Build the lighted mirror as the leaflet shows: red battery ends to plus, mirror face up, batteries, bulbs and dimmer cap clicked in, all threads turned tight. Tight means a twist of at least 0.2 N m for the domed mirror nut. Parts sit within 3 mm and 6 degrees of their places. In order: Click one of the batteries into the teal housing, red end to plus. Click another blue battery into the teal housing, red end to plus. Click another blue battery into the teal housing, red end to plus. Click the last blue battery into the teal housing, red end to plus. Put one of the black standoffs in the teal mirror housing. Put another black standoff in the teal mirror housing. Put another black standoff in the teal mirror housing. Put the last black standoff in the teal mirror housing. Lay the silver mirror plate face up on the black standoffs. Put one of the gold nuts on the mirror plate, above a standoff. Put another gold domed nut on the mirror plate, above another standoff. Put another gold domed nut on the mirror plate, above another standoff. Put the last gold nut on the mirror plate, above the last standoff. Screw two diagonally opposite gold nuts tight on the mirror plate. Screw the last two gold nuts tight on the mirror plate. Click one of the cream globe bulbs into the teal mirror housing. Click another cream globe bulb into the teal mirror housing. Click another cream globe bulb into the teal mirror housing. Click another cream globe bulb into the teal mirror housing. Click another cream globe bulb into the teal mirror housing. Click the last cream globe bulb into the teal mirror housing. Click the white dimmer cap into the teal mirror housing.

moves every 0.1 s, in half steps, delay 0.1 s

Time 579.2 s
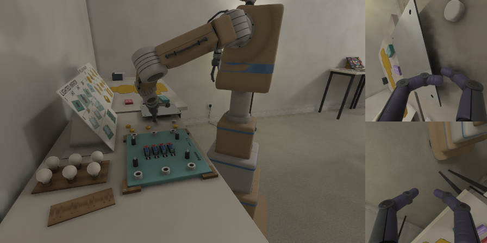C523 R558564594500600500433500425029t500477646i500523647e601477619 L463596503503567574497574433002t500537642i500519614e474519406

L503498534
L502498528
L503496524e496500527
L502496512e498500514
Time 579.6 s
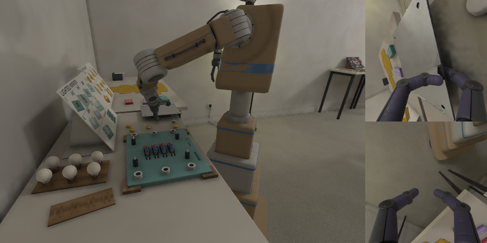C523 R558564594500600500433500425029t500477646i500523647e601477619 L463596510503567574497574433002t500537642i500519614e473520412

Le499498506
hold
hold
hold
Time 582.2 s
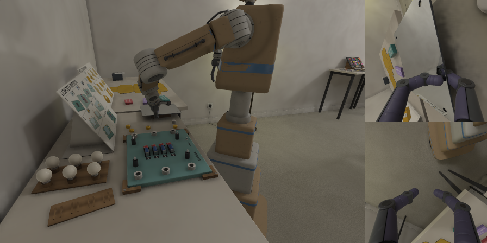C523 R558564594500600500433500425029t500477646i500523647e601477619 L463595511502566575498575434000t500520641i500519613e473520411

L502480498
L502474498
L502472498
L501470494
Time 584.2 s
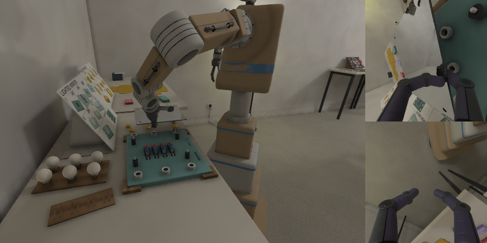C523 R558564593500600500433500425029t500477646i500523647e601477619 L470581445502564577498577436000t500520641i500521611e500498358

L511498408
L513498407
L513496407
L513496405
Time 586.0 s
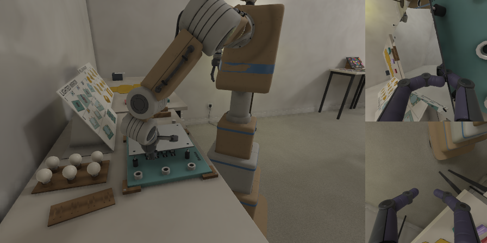C523 R558564593500600500433500425029t500477646i500523647e600477619 L475585397503564577498577436000t500520641i500521611e512492352

hold
hold
L502504502498500500500
L502510502496500501500
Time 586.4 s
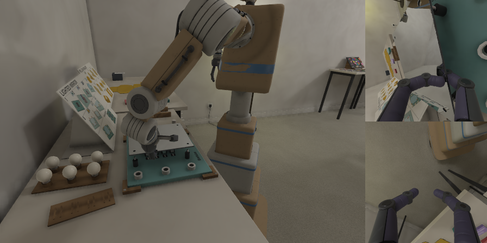C523 R558564593500600500433500425029t500477646i500523647e600477619 L475586397503564577498577436000t500520641i500521611e512493352

L502514502494500499500
L502514502494500499500
L502508502
hold
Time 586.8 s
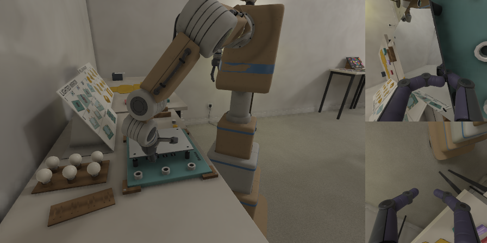C523 R558564593500600500433500425029t500477646i500523647e600477619 L475589397503567574498574433000t500520641i500521611e511494353

hold
hold
L504498499
L502500500500500500500
L502500502
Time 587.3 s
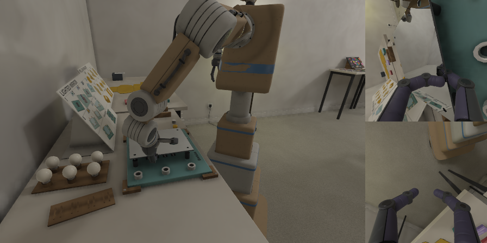C523 R558564593500600500433500425029t500477646i500523647e600477619 L475590397503567574498574433000t500520641i500521611e511494353

L502500502
L502500502
L500500500
hold
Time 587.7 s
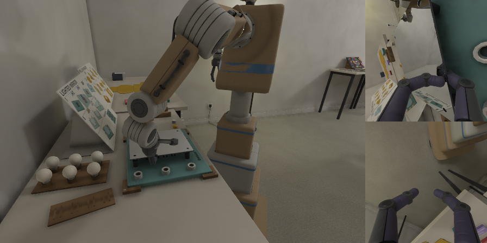C523 R558564593500600500433500425029t500477646i500523647e600477619 L475591397503567574498574433000t500520641i500521611e510494353

L502498498
L504498499
L506498499
L506498501
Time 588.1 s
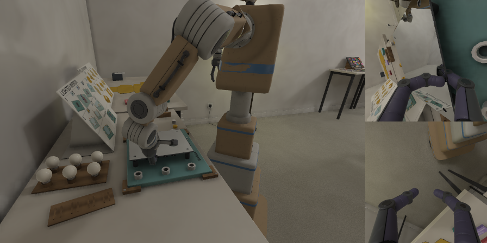C523 R558564593500600500433500425029t500477646i500523647e600477619 L475591397503567574498574433000t500520641i500521611e510494353

L504500501
L502502502
L500504502
L500504502
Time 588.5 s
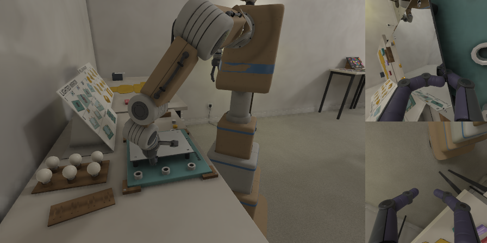C523 R558564593500600500433500425029t500477646i500523647e600477619 L475592397503567574498574433000t500520641i500521611e509495353

L502502502
L502500500
L500498500
L500498498
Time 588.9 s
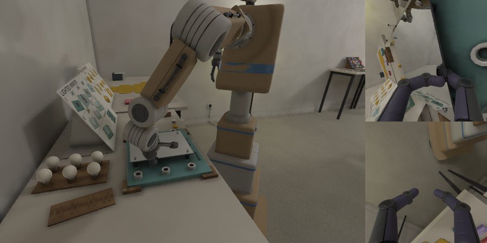C523 R558564593500600500433500425029t500477646i500523647e600477619 L475593397503567574498574433000t500520641i500521611e508496354

hold
L504498499
hold
L504496501
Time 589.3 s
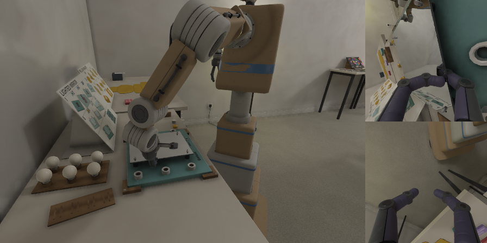C523 R558564593500600500433500425029t500477646i500523647e600477619 L475594397503567574498574433000t500520641i500521611e508496354

L504496501
hold
L502496500
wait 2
Lt500510501i500499494
Lt500520501i500498489
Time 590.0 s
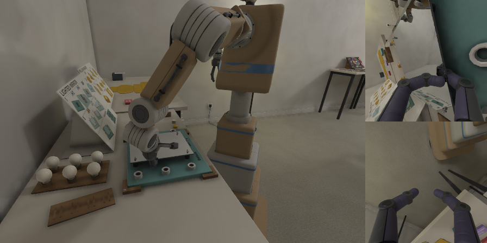C523 R558564593500600500433500425029t500477646i500523647e600477619 L475594397503567574498574433000t500520641i500521611e508496354

Lt500516499i500497488
L502498500t500510498i500499497
Lt500505497i500501504
Lt500502497i500502506
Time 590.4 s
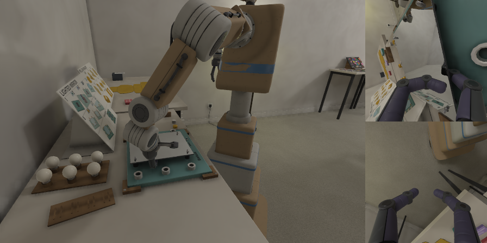C523 R558564593500600500433500425029t500477646i500523647e600477619 L475593398503567574498574433000t500532639i500519601e509496354

hold
hold
L502500500
Lt500503499
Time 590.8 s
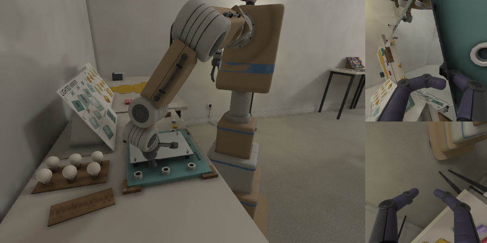C523 R558564593500600500433500425029t500477646i500523647e600477619 L475593397503567574498574433000t500532636i500521606e508496354

Lt500503498
hold
L502498498t500502498
L501498496
L501498492t500502498
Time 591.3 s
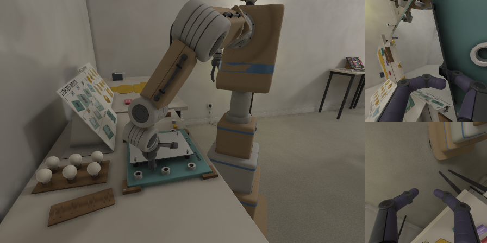C523 R558564593500600500433500425029t500477646i500523647e600477619 L475594397503567574498574433000t500533633i500521606e508496354

L502498486t500502498
L503496477t500502498
L502496471t500502498
L500496470500500500500t500501498
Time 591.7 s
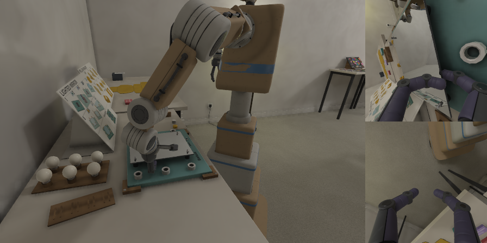C523 R558564593500600500433500425029t500477646i500523647e600477619 L475593393503567574498574433000t500535631i500521606e508496354

L500494470
L500490474
L501484480
L502478486
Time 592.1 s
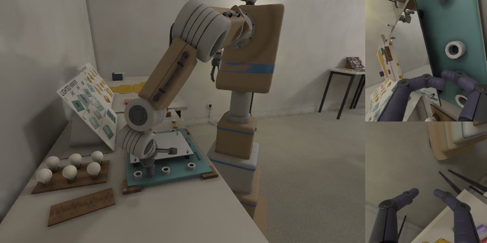C523 R558564593500600500433500425029t500477646i500523647e600477619 L475592387503567574498574433000t500536629i500521606e509496353

L501474494
L502470500
L502458502
L502450502e523484491
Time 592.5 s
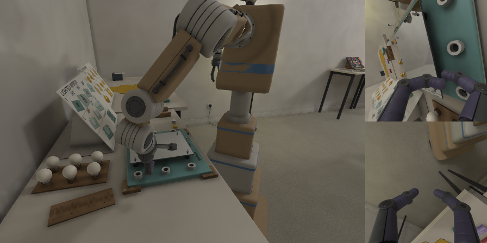C523 R558564593500600500433500425029t500477646i500523647e600477619 L475586386503568574498574433000t500536629i500521606e512492352

L502456502e519490491
L502466502
L504480499
hold
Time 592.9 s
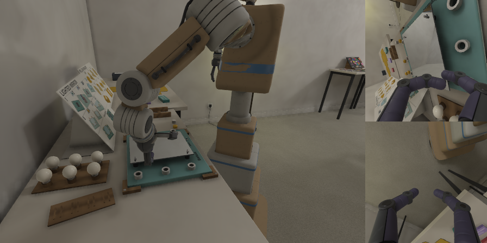C523 R558564593500600500433500425029t500477646i500523647e600477619 L475579386503568574498574432000t500536629i500521606e516490351

hold
hold
hold
R500502502500492500500t500497500i500503500 L502488502t500507509i500484524
R497506505500480500500 L502478502t500512517i500456541
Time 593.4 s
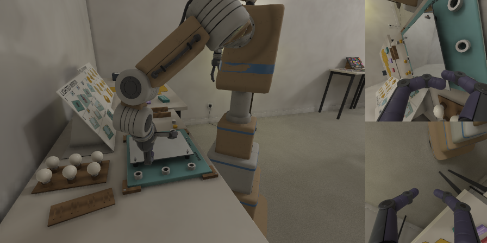C523 R558564593500600500435500424031t500476646i500523647e600477619 L475578386503567574498574433001t500537631i500519611e516490351

R493514507500462500500t500497500 L502474500
R488522512500446500500 L500478502t500507507
R484528514500428500500 L493490507498500500500t500506502
R480532517500420502500 L482506515494502501500t500506501
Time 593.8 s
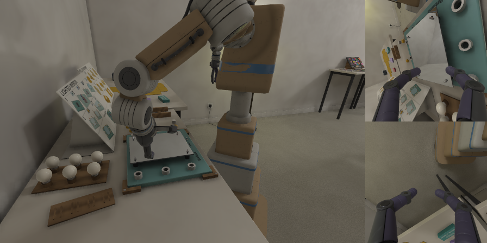C523 R555569595501600500467500406036t500473646i500526647e597478620 L474575386503568573498573432055t500550646i500479647e517488350

R478534517500414502500 L468520533488506502500t500511501i500505499
R480534517500414502500e482524503 L459526552482512503500t500492500i500520492
R480534517500412500500e482528505 L460520574479522505500t500488499i500499500
R480534519500414500500 L468508589479530507500t500485499
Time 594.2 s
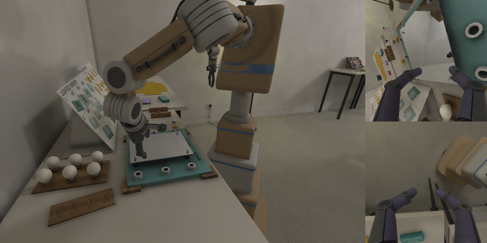C523 R550577599501600499529499404036t500473646i500526647e592483620 L466580396508576565490565425042t500548647i500489643e508493354

R480534519500414502500 L484492599475542512500t500489499
R482532517500416502500 L500480597474550516500t500488500
R484528514502424502500e482522501 L516468583475556520500t500488500
R486524512502434502500e488530502 L528462569473558522500t500488500
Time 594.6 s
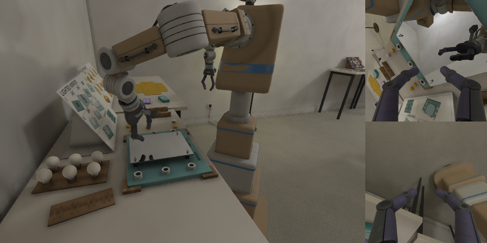C523 R545584603501600500579499438036t500473646i500526647e587486620 L465577416518587545457548424039t500533646i500478647e498496360

R491518509500454502500e492518499 L537460549473560524500t500493498i500510497
R495510505500472502500 L543460534473562524500t500483494i500527489e458484532
R498502502500486502500 L543462518473562526500t500496499i500503499e466478531
Re498500502 L541464504475558526500t500501502i500490503e469466527
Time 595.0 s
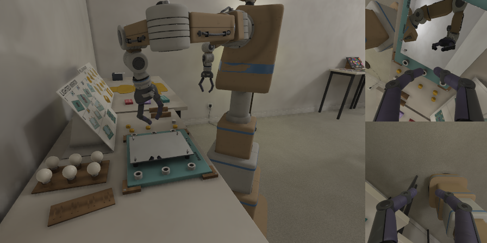C523 R544587604500600500591500459036t500473646i500526647e586489620 L473570423514597519420523444007t500518643i500494641e490493366

L540470494477552523500i500483506e477452523
L534474487481546521500e483448523
L526480484484534516500e488462516
L517484490491522509500e494470511
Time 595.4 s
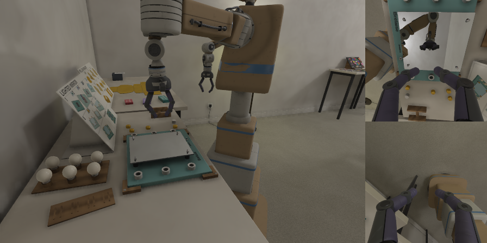C523 R544587604500600500591500459036t500473646i500526647e587489620 L479564421501600502404502472029t500524646i500478647e487484369

L509494493496510503500i500499500
L504496497498504500500
hold
hold
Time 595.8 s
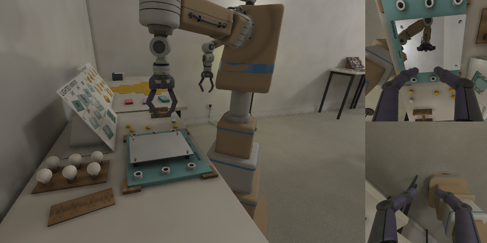C523 R544587604500600500591500459036t500473646i500526647e587489620 L480564420500600500403500477030t500524646i500477647e487482370

hold
hold
hold
R500496498 L502498498
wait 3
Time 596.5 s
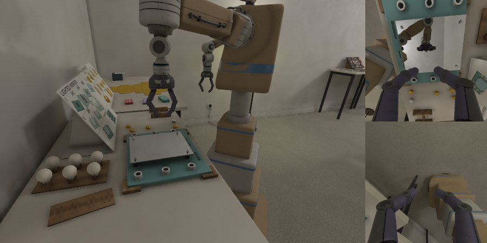C523 R543587604500600500591500459036t500473646i500526647e587489620 L480564420500600500403500476030t500524646i500477647e487482370

B500501502
B501505510
R502498498 B501510520
B502516530
L501500494 B502521541
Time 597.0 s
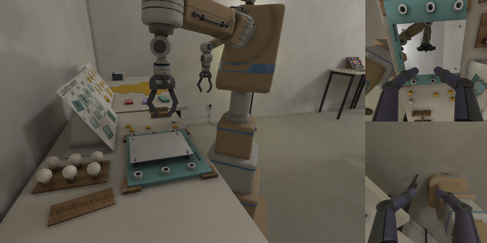C523 R537587600500600500593500463036t500473646i500526647e577489617 L481564414500600499404500473030t500524646i500477647e491482362

B502527551
B502531559
B502535566
B502538572
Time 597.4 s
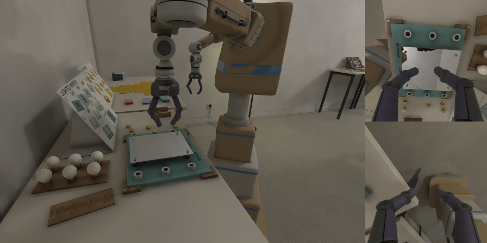C523 R514587583500600500597500478036t500473646i500526647e549489605 L488564390500600500409500458030t500524646i500477647e507482338

B502541577
B502542580
B502543581
B502544583
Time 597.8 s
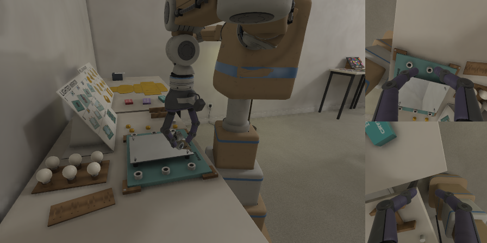C523 R486587551500600500600500500036t500473646i500526647e514489580 L504564357500600500421500438030t500524646i500477647e535482311

B502542580
B502540577
B502539574
B502535566
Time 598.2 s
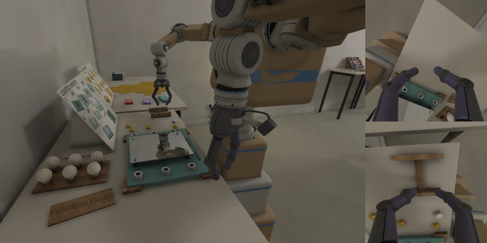C523 R465587512500600500597500524036t500473646i500526647e486489548 L527564328500600500437500422030t500524646i500477647e567482291

B502533561
B502528553
B501522542
B501517533
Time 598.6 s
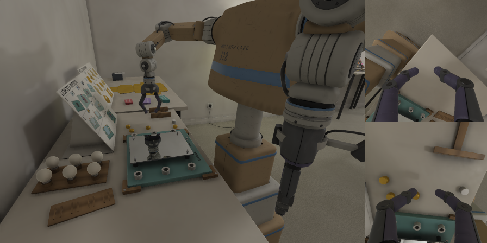C523 R456587482500600500592500540036t500473646i500526647e472489523 L548564310500600500452500413030t500524646i500477647e592482281

B501512522
B501506511
hold
hold
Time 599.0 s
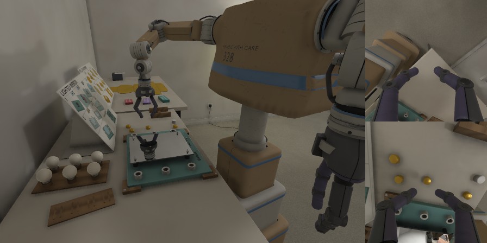C523 R454587472500600500589500545036t500473646i500526647e468489515 L556564306500600500457500410030t500524646i500477647e599482280

hold
hold
hold
R502506502
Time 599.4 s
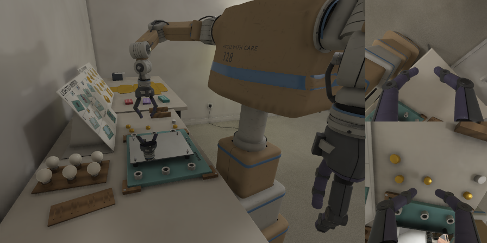C523 R454587472500600500589500545036t500473646i500526647e468489515 L556564306500600500456500410030t500524646i500477647e599482280

R503518504
R503536506500502500500
R505548505
R503552506
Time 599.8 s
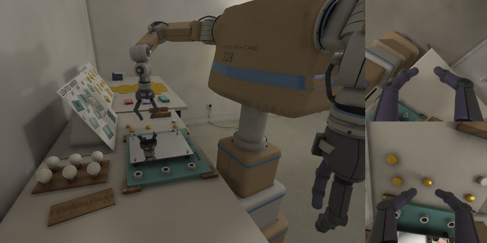C523 R454593473500600500590500544036t500473646i500526647e468493514 L556564306500600500456500410030t500524646i500477647e598482280

R503546504
R502534502
R502522502
R502512502
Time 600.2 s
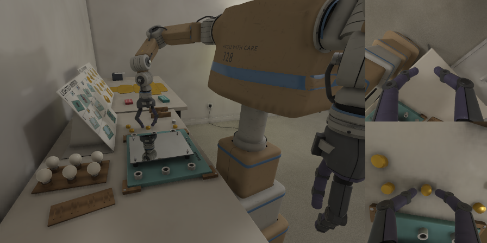C523 R454602473500600500590500544036t500473646i500526647e467497512 L556564306500600500456500410030t500524646i500477647e598482280

hold
hold
Rt500504500i500496500
hold
Rt500504500
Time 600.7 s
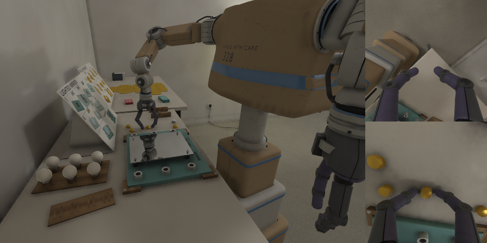C523 R454603473500600500590500544033t500475646i500525646e467497512 L556564306500600500456500410030t500524646i500477647e598482280

R502498502t500504500i500496500
R502498502t500504500i500496500
Rt500504500i500496500
Rt500504500i500496500
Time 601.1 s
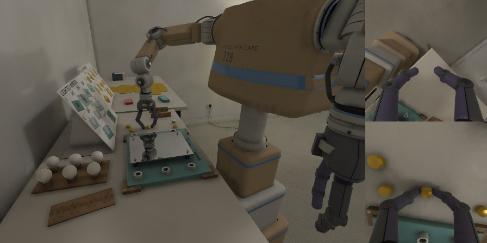C523 R454603473500600500590500544024t500480646i500520646e467497512 L556564306500600500456500410030t500524646i500477647e598482280

Rt500504500i500496500
Rt500502499i500497499
Rt500505498i500492497
Rt500508497i500487495
Ri500488496
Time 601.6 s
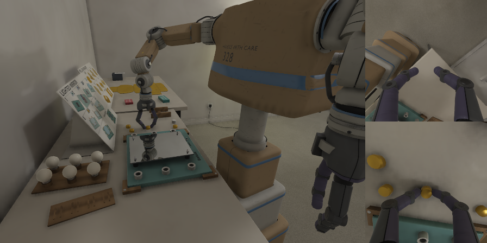C523 R454603473500600500590500544020t500482646i500518646e467497512 L556564306500600500456500410030t500524646i500477647e598482280

R502490502t500508497
R502478502
R508458489500490500500
R520436473500472500500
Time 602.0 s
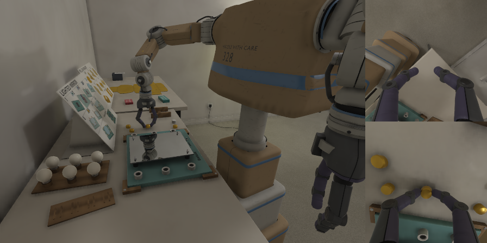C523 R455599473500600500589500546020t500482645i500518646e467495513 L556564306500600500456500410030t500524646i500477647e598482280

R537432446500454500500e482462470
R555442419500442500500
R569458403502438500500
R576470394502436500500
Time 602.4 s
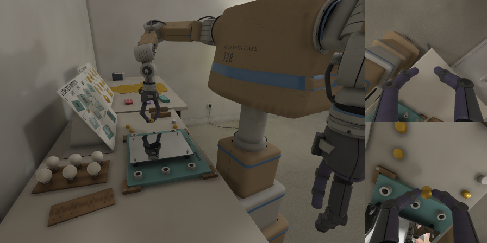C523 R465587457499600500565501576019t500482645i500518646e462489503 L556564306500600500456500410030t500524646i500477647e598482280

R575482392500436498500
R575492392500438498500
R576496394500438498500e494502357
R576496394500438500500e508498355
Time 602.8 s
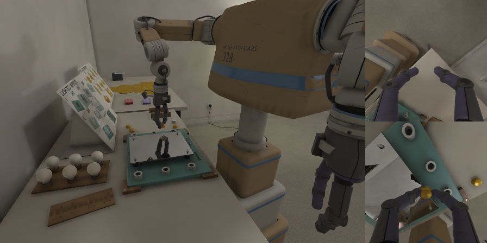C523 R481585434500600501524499597019t500482645i500518646e458489474 L556564306500600500456500410030t500524646i500477647e598482280

R576498396500438500500e521500362
R574498396498440498500e536506370
R571498401498442498500
R564496410498446500500
